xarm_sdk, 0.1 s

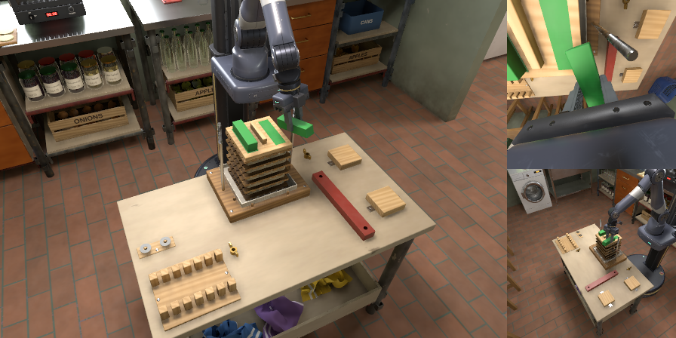R 518 -50 311, 20 12 -97, -30 95 6, 33. Base. Camera 1336 -583 1055, -64 31 -70, 42 91 1
arm.set_servo_cartesian([518.2, -50.2, 311.4, 176.6, 13.1, -163.4])
arm.set_gripper_position(258)
base.move(0.0, 0.0, 0.0)

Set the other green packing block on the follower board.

arm.set_servo_cartesian([481.8, -79.1, 310.2, 177.2, 6.8, -173.0])
arm.set_gripper_position(0)
base.move(-0.1, 0.0, 0.0)
